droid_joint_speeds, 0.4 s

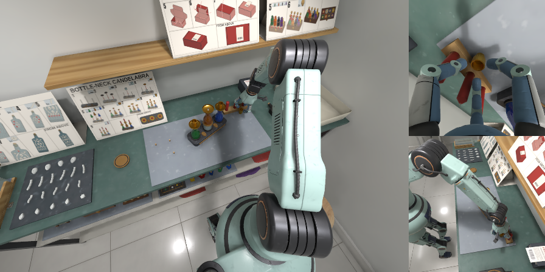R joints 27 50 82 14 33 -156, 567 -266 67, 21 0 -98, -47 88 -10, 39, tips 0 -28 147, 24 14 146, -24 13 147. Torso joints 306. Base. Head -20 57. Camera 36 186 746, 51 -19 -84, -35 -94 0

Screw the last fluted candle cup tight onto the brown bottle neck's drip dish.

[-0.01, 0.02, -0.01, 0.00, -0.01, 0.00, 0.72, 0.000, 0.000, 0.000, 0.000, 0.000, 0.000, 0.000, 0.000, 0.000, 0.000, 0.000, 0.000, 0.000, 0.00, 0.00]
